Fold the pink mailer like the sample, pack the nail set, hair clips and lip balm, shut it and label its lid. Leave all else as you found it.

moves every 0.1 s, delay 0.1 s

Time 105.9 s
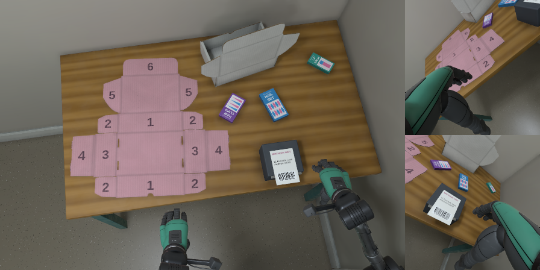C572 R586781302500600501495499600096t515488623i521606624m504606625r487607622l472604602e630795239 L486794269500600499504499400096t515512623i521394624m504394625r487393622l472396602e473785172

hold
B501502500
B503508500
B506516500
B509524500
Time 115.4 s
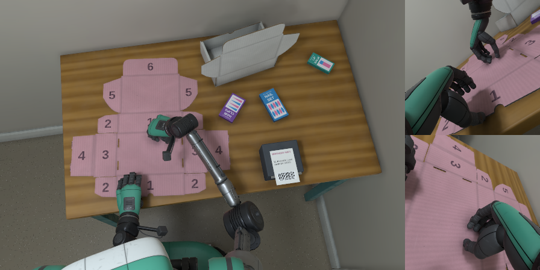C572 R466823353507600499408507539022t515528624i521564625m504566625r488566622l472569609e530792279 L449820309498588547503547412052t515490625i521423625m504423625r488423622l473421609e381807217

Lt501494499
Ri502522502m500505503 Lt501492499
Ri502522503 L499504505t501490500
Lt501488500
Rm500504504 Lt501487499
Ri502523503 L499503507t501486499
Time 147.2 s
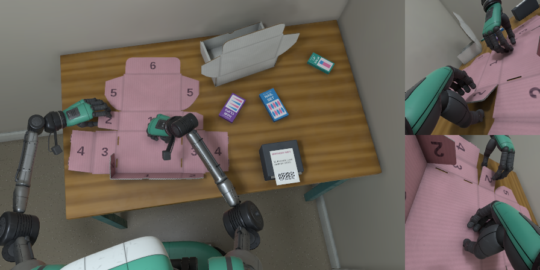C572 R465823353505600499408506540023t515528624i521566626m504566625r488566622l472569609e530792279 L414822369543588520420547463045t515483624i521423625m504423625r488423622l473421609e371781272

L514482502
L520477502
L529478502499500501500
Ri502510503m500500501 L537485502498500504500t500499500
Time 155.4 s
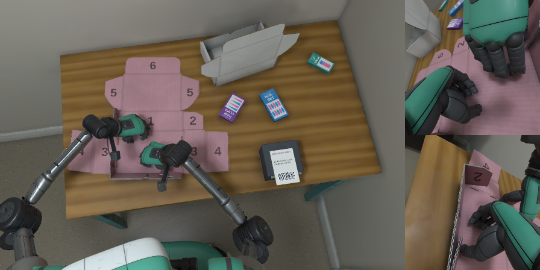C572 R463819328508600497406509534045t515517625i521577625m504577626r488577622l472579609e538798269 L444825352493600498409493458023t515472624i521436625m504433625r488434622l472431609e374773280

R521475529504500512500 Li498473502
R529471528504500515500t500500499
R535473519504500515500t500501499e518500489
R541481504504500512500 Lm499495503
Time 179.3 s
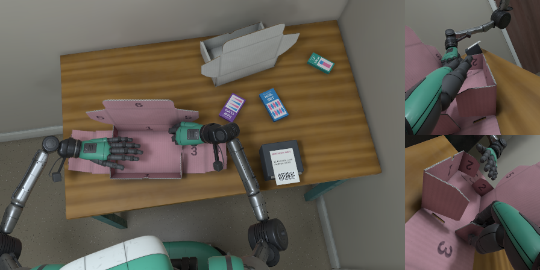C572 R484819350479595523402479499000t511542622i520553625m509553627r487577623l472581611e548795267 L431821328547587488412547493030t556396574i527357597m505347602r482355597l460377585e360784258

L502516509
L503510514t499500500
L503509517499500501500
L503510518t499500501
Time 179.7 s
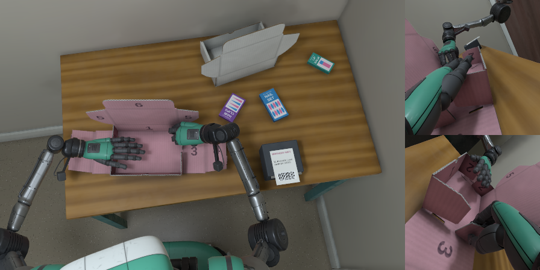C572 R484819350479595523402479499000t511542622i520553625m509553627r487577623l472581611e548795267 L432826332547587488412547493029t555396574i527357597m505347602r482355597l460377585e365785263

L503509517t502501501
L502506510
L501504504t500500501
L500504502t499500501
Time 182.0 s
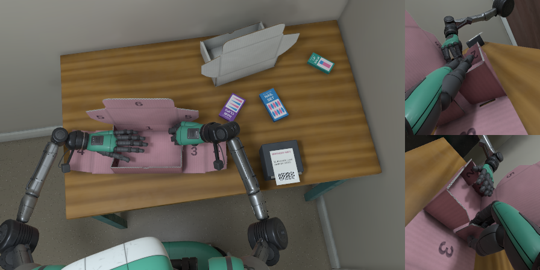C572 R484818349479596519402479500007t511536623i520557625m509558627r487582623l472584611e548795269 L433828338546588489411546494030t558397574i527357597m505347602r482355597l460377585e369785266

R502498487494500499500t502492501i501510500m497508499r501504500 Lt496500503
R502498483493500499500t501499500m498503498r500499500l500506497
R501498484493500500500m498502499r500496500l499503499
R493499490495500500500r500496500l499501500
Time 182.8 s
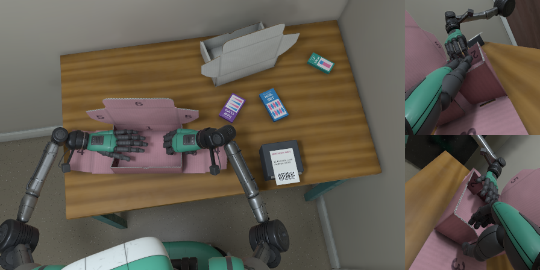C572 R479816340480598508402480502037t515521624i521573625m504572625r488584622l472597606e548795268 L433828338546588489411546494030t555396575i527357597m505347602r482355597l460377585e369785267

R510468506496500501500r500495500l500497502
R524469508495500503500t500504500r500495500l501496502 Lt497500502
R534481509495501505500t500501500r500495500l500497502
R543495509497502507500r500496500l500496502
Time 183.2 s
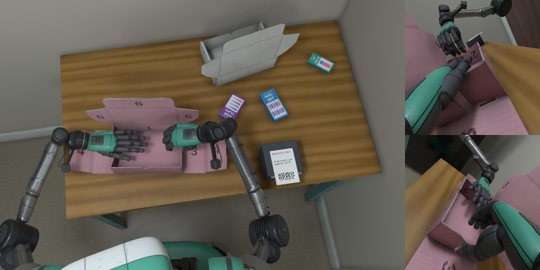C572 R485805341477597503403477503036t515521624i521573625m504572625r488578622l472593608e551791271 L433828338546588490411546494029t555396574i527357597m505347602r482355597l460377585e369785266

R547504507499502509500r500496500
R548508506500502511500
R548507507500502511500l500498500
R548507507500502510500l500496500 Lt498501502
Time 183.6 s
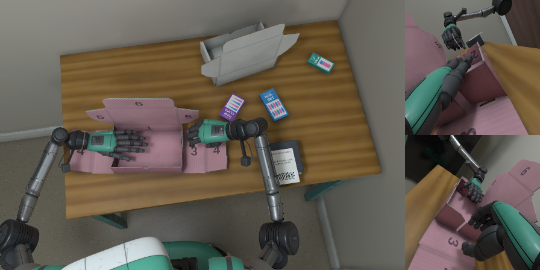C572 R505805343463593503407463506036t515521624i521573625m504572625r488574622l472590609e558791264 L433828338546588490411546494029t555396574i527357597m505347602r482355597l460377585e369785266

R545507506500501509500l500494500
R528506505500501506500l499497500
R509503503l500495500 Lt498501502
Rl500495500 Lt500501502
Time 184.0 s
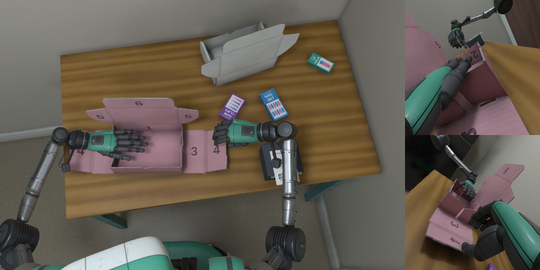C572 R520807344453588505412453508036t515521624i521573625m504572625r488573622l472584609e560791263 L433828338546588490411546494029t554396574i527357597m505347602r482355597l460377585e369785267

Rl501494500
R499502503l500495500
Rl500496500
R500509503 Lt498500502
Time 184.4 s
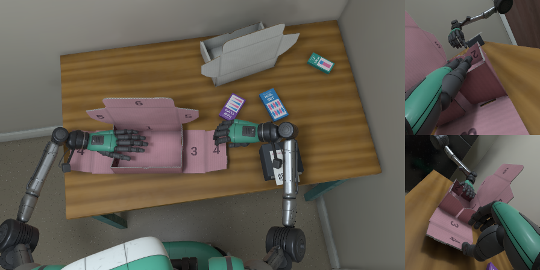C572 R519807344453588505412453508036t515521624i521573625m504572625r488573622l473578609e560791263 L433828338546588490411546494029t555396574i527357597m505347602r482355597l460377585e369785267

R502523502 Lt498500502
R502529502 Lt499501502
R500524502 Lt499501502
R498519503
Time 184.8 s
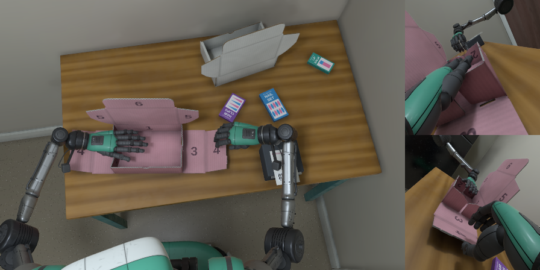C572 R520814344453588504412453508036t515521624i521573625m504572625r488573622l472575609e559792262 L433828338546588489411546494029t556396574i527357597m505347602r482355597l460377585e369785266

R497517502 Lt499501502
R493513502
R488506502
R484496502
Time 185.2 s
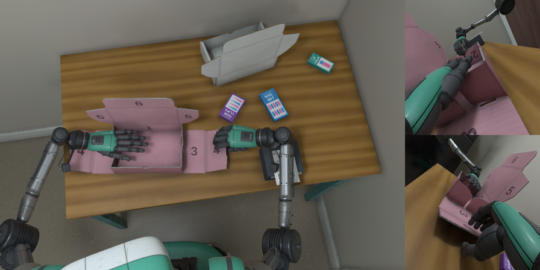C572 R519821344453588504412453508036t515521624i521573625m504572625r488573622l472575609e557793262 L433828338546588490411546494029t555396574i527357597m505347602r482355597l460377585e369785267

R482485502 Lt499501502
R481477502
R480475503
R477474503 Lt498500502
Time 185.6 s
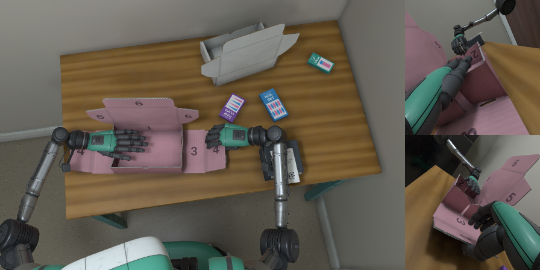C572 R512815344454589504412454508037t515521624i521573625m504572625r488573622l472575609e556794262 L433828338546588490411546494029t554396574i527357597m505347602r482355597l460377585e369785267

R474472502t500501500
R470472502t500502500 Lt499501503
R464474503t500503500 L499517499t499502503
R459478503 Lt500502503
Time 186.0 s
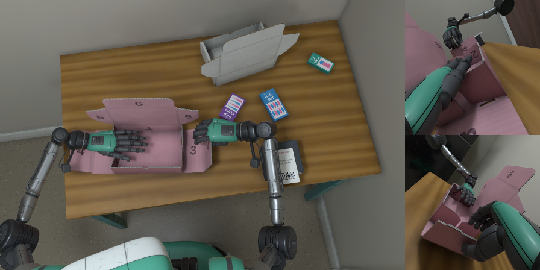C572 R499801344454589504412454508039t515519625i521573625m504572625r488573622l472575609e553793266 L433828338546588490411546494029t556396574i527357597m505347602r482355597l460377585e369785266

R455483502t500504500 Lt499501502
R453490502500500501500t500504500
R453498502500500502500
R458508502500500503500
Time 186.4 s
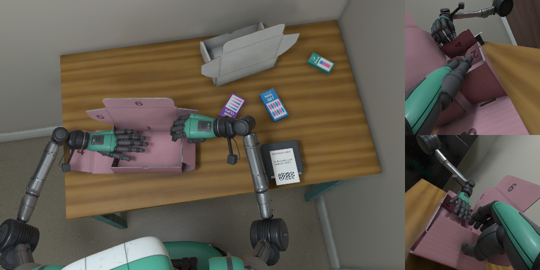C572 R483795344453588504412453508036t515521625i521573625m504572625r488573622l472575609e548794269 L433828338546588489411546494030t555396575i527357597m505347602r482355597l460377585e369785267

R465517502500500504500
R475522502500500504500 Lt500501501
R485523502500500503500t500499500
R493519503500500502500
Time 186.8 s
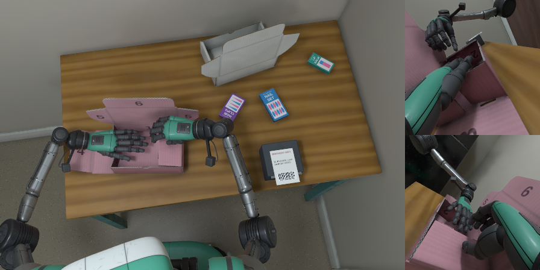C572 R468799344449586504414449507034t515524624i521573625m504572625r488573622l472575609e540797270 L433828338546588489411546494029t555396575i527357597m505347602r482355597l460377585e369785267

R497510503t500498500 Lt499500501
Rt500497500
Rt500496500
Rt500495500 Lt500501502
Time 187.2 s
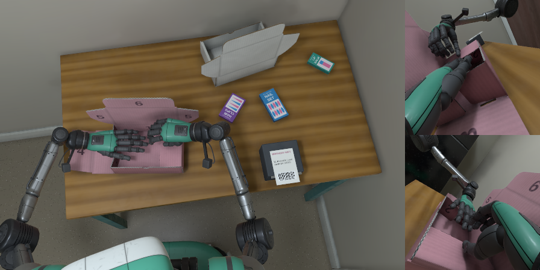C572 R466803344448585505415448507033t515524624i521573625m504572625r488573622l472575609e539798269 L433828338546588490411546494029t554395574i527357597m505347602r482355597l460377585e369785267

Lt501502502
R502491502499500498500t500489501i500505500m500505500r500505500l500505500
R505471503499500494500t500484501i500508500m500508500r500508500l500507500
R514458504499500492500t501485500 Lt499501502
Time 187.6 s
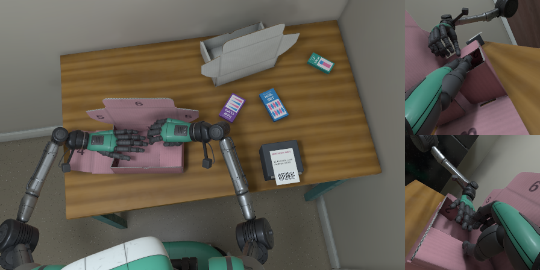C572 R467800344450586504414450507041t515519624i521575626m504575625r488576622l472578609e540796271 L433828338546588490411546494029t554396574i527357597m505347602r482355597l460377585e369785267

R526460503499500492500t500489500l500503500 Lt500501502
R538473504499500494500t500495499i500501500
R545490504500498497500t500500499
R549503505499497498500t500506500 Lt499500502
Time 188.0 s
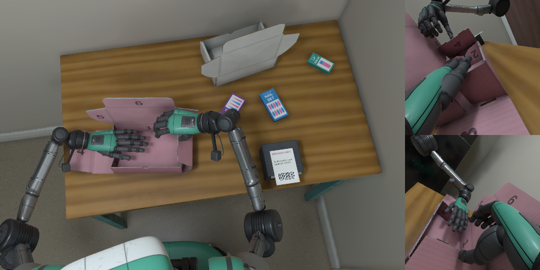C572 R480786344459591504409459508060t515506624i521580625m504580625r488581622l472583609e548790274 L433828338546588490411546494029t554395574i527357597m505347602r482355597l460377585e369785267

R550508505499497498500t500507501 Lt498500501
R550510505499498498500 Lt498501501
R550513505499498498500 Lt498501502
R550516504 Lt498501502
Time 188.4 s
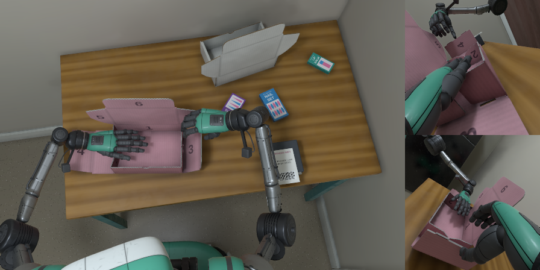C572 R499788345460592502408460505053t515512625i521580625m504580625r488581622l472583609e554788272 L433828338546588490411546494028t553395573i527357597m505347602r482355597l460377585e369785266

R548518503
R539526502500499501500
R526538503500499502500 Lt498500502
R507541503499500503500
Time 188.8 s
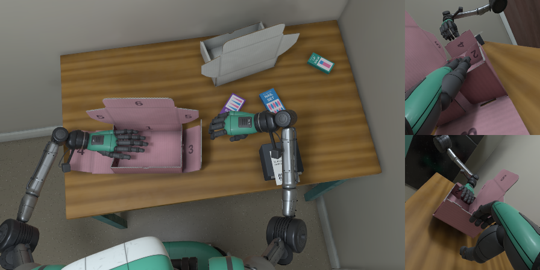C572 R520798345460591502409460503052t515513625i521580625m504580625r488581622l472583609e560787268 L433828338546588490411546494028t551395574i527357597m505347602r482355597l460377585e369785267

R484533502499500504500 Lt498500502
R465519502500500505500
R454503502500500505500
R451492502500500506500 Lt498501502
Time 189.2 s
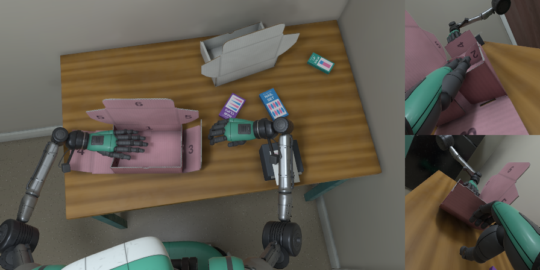C572 R512809345454589501411454503052t515513625i521580625m504580625r488581622l472583609e555792267 L433828338546588490411546494028t551394574i527357597m505347602r482355597l460377585e369785266

R450487502500500508500e484509501 Lt499501502
R450489502500500507500 Lt498501502
R449493502500500504500 Lt498500502
R457500502500500499500
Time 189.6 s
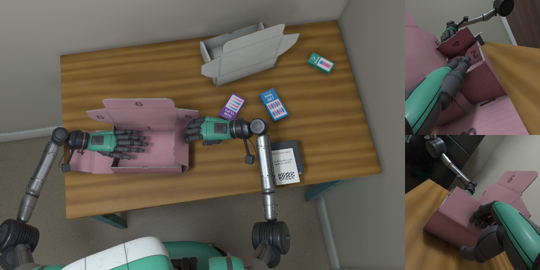C572 R493804345446584502416446503052t515513625i521579625m504580625r488581622l472583609e549795267 L433828338546588490411546494028t550394574i527357597m505347602r482355597l460377585e369785267

R474508502500500494500
R489510502500501493500 Lt499501502
R497507503 Lt500502502
R499504503499500498500
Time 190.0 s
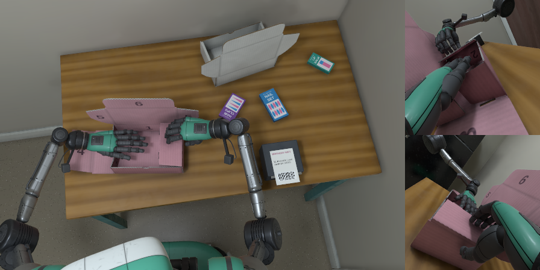C572 R481805345451587502413451503052t515513625i521580625m504580625r488581622l472583609e545796269 L433828338546588490411546495028t552394574i527357597m505347602r482355597l460377585e369785266

Lt499501502
Lt500501502
R500502502500500500500m499500500
R500504502500500496500t500504500i500495500m500495500r500495500l500495500 L499514498
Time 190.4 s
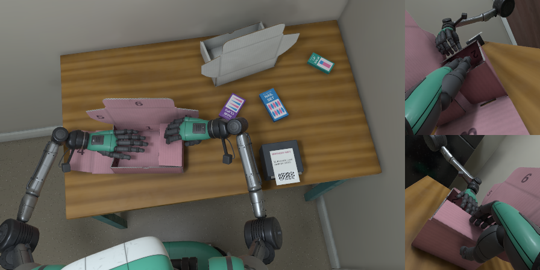C572 R481806345452588502412452503052t515513625i521580625m504581625r488581622l472583609e545796269 L433828338546588490411546494028t552395574i527357597m505347602r482355597l460377585e369785267

R499509503499500488500m500495500 L499509498t499501501
R499510504501500485500t500504500i500495500r500495500l500495500 L500504498
R500508506505499487500t500504500i500495500m499500500r500495500l500495500 L500499499t500500501
R501506507508499490500t500505500i500499500m500501500r500494500l500495500 L500497499
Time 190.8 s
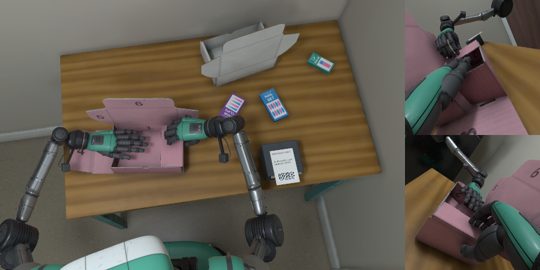C572 R482809346466594503406466502044t515517625i521576626m504577625r488576622l472577609e546793272 L433828338546588488411545494029t550395575i527357597m505347602r482355597l460377585e368785266

R501506507509498491500r500494500l500495500 Lt501500500
R501507504510499492500t500505500r500494500l500495500 Lt499500499
R500508501512500492500t499505500r500494500l500495500 Lt500500499
R501509499515502493500t499505500r500494500l500495500 Lt499499499
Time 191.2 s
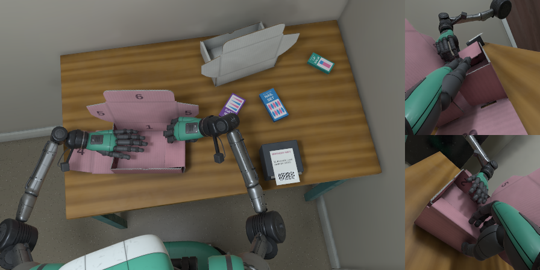C572 R482811349477596514403477497041t516521625i521576626m504578625r488569622l472572609e547792272 L433827338546588488411546493028t551395575i527357597m505347602r482355597l460377585e368785266

R501511498516502493500t500506500i500499500r500499499l500495500 Lt499499500
R501512498516502493500t500506500r500500499l500495500
R501511498516503493500t500506500l500495500
R500510498517503494500t500505500l500495500 Lt501501500
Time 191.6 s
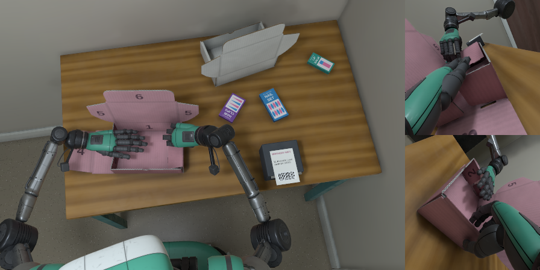C572 R483814349489592538401490496034t515529625i521578626m504578625r488567621l472564609e552796264 L433827338546588487411546493028t550394574i527357597m505347602r482355597l460377585e368785266

R500509499517503494500t500505500l500495500 Lt502501500
R500509499516503495500t500505500l500495500
R500508499515503496500t500505500l500495500 Lt503501500
R499508500513502497500t501507497i500495499m500498499r500505500l499506501 Lt502501500
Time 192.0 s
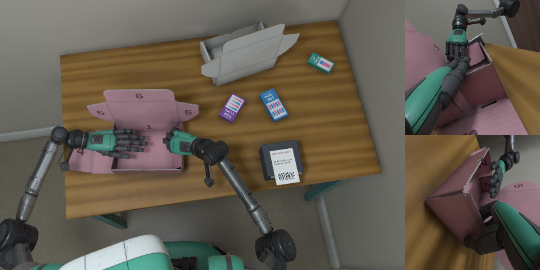C572 R483817349498580560400498499029t515534625i521578626m504578625r488567621l472558609e554798256 L433827338546588487411546493028t550395574i527357597m505347602r482355597l460377585e368785266

R499507500509501499500t503522491i499486498m500493499l500517500
R500506500506500500500t505536481i499478495m500489498 Lt500500501
R500506500505500500500t506539478i499476494m500490497r500499500l501510499
R499506500504500500500t507535480i499476493m500492497r500495499l501502499 Lt499500500
